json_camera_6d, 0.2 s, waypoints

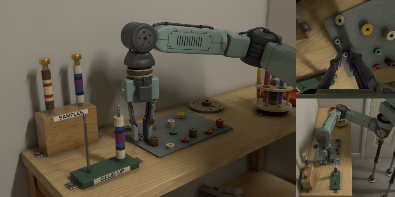R -18 88 868, 2 95 30, 95 -11 29, 19. Camera 374, -2 -95 -30
{"arm": {"position": [-0.018, 0.088, 0.868], "rotation": [-0.306, -0.279, 0.910, 0.952, -0.111, 0.286], "gripper": 0.019}}

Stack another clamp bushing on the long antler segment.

{"arm": {"position": [-0.018, 0.088, 0.868], "rotation": [-0.306, -0.279, 0.910, 0.952, -0.109, 0.287], "gripper": 0.000}}
